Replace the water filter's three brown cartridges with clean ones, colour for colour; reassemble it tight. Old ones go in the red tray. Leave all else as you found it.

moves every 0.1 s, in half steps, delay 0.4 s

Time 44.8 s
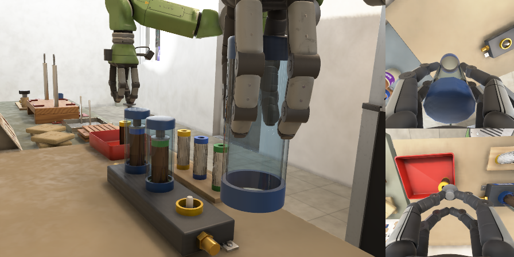C512 R457531488500600500553501415012t519487646i518515646m482505643r482493643e534477494 L516513321500600500499500600035t519525645i518474645m482474645r482526645e572469371

R586502437 Li503555461m503555461r503446463
R584502438 Li503555461m503555461r503446463
R579502441 Li503555461m503555461r503446463
R560500458 Li503555461m503555461r503446463
R541500472 Li503555461m503555461r503446463
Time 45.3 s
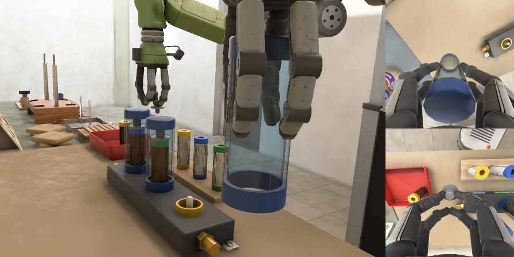C512 R480531470499600501553501415012t519487646i518515646m482505643r482493643e554483490 L516513321500600500499500600035t519525645i518474645m482474645r482526645e572469371

R520500487 Li503555461m503555461r503446463
Li503555461m503555461r503446463
Li503555461m503555461r503446463
Li503555461m503555461r503446463
Li503555461m503555461r503446463
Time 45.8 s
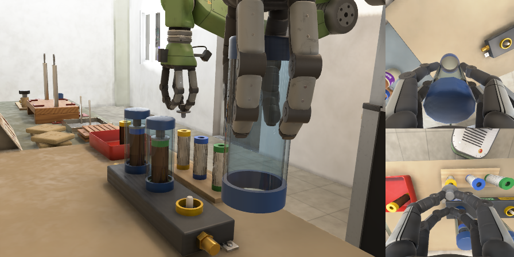C512 R494531460499600501553501415012t519487646i518515646m482505643r482493643e563486489 L516513321500600500499500600035t519525645i518474645m482474645r482526645e572469371

Li503555461m503555461r503446463
R502500502 Li503555461m503555461r503446463
R502502500 Li503555461m503555461r503446463
Li503555461m503555461r503446463
Li503555461m503555461r503446463
R503498503 Li503555461m503555461r503446463
Li503555461m503555461r503446463
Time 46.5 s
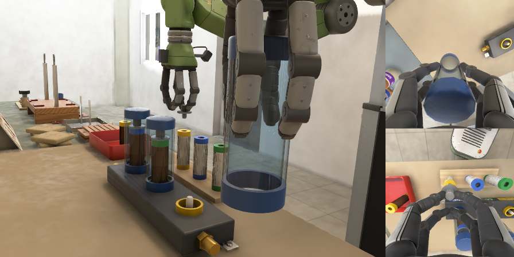C512 R494531459500600500553500415012t519487646i518515646m482505643r482493643e563486489 L516512321500600500499500600035t519525645i518474645m482474645r482526645e572469371

R503506503 Li503555461m503555461r503446463
R503518503e502500502 Li503555461m503555461r503446463
R503526505e502504502 Li503555461m503555461r503446463
R503528505 Li503555461m503555461r503446463
R503526505 Li503555461m503555461r503446463
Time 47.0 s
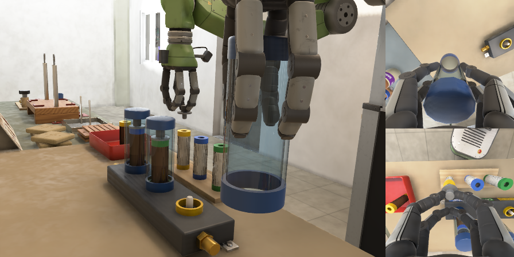C512 R494532459500600500553500415012t519487646i518515646m482505643r482493643e563486489 L516513321500600500499500600035t519525645i518474645m482474645r482526645e572469371

R501522504 Li503555461m503555461r503446463
R500522502 Li503555461m503555461r503446463
R502520502 Li503555461m503555461r503446463
R503514503 Li503555461m503555461r503446463
Li503555461m503555461r503446463
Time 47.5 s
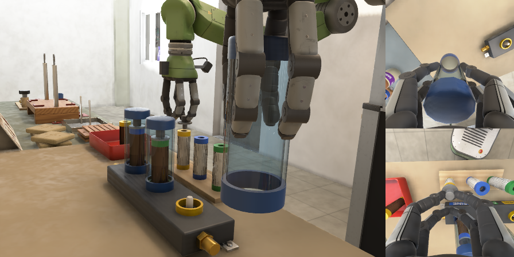C512 R494539460500600500553500415012t519487646i518515646m482505643r482493643e565488489 L516513321500600500499500600035t519525645i518474645m482474645r482526645e572469371

R502500502 Li503555460m503555461r503446462
Li503555460m503555461r503446462
Li503555461m503555461r503446463
Rt500506498i500491497m500496498r500504498 Li503555461m503555461r503446463
Rt500501500i500499500m500499500r500501500 Li503555461m503555461r503446463
R500496502t500499500i500501500m500501500r500499500 Li503555460m503555461r503446462
Rt500498500i500502500m500502500r500498500 Li503555460m503555461r503446462
